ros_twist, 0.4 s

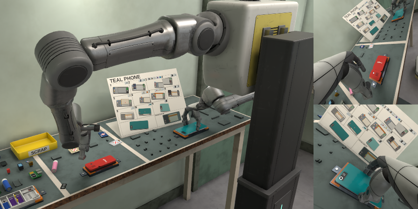R 399 -154 35, 2 0 -100, 100 -6 2, 63, tips 12 11 134, 26 90 135, 7 90 135, -11 44 71. L 396 444 96, -1 0 -100, -77 64 1, 20, tips 15 -25 122, 17 -76 124, 7 -47 80, -11 -43 71. Base. Camera -518 901 697, 69 -62 -37, -66 -75 2

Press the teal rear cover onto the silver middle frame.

right_twist: {linear: {x: 0.001, y: 0.002, z: 0.012}, angular: {x: 0.00, y: 0.00, z: -0.11}}
right_gripper: {position: 0.055}
right_thumb: {thumb_x: 0.003, thumb_y: 0.010, thumb_z: 0.000}
right_index: {index_x: 0.000, index_y: -0.012, index_z: 0.000}
right_middle: {middle_x: 0.000, middle_y: -0.013, middle_z: 0.000}
right_ring: {ring_x: 0.000, ring_y: 0.000, ring_z: 0.000}
left_twist: {linear: {x: 0.000, y: 0.000, z: 0.000}, angular: {x: 0.00, y: 0.00, z: 0.00}}
left_gripper: {position: 0.020}
left_thumb: {thumb_x: 0.000, thumb_y: 0.000, thumb_z: 0.000}
left_index: {index_x: 0.000, index_y: 0.000, index_z: 0.000}
left_middle: {middle_x: 0.000, middle_y: 0.000, middle_z: 0.000}
left_ring: {ring_x: 0.000, ring_y: 0.000, ring_z: 0.000}
cmd_vel: {linear: {x: 0.000, y: 0.000}, angular: {z: 0.000}}
